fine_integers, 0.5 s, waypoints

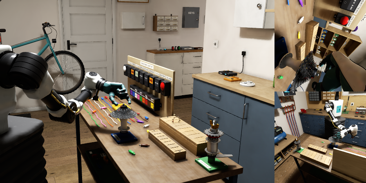R 491 -333 178, -72 -59 -36, 64 -77 -1, 33, tips 15 14 125, 15 80 126, 6 43 74, -10 40 66, -21 39 59. Base. Camera -752 -785 581, 93 28 -25, 29 -96 1
49111,-33313,17842,21814,7985,-14940,3307,1492,1352,12472,1474,7994,12589,648,4324,7417,-985,4012,6584,-2133,3905,5923,0,0,0

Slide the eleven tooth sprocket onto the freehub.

53151,-36259,19842,24186,8833,-12220,3820,1495,997,12471,1474,8384,12589,649,4331,7395,-987,4014,6601,-2106,3907,5926,0,0,0
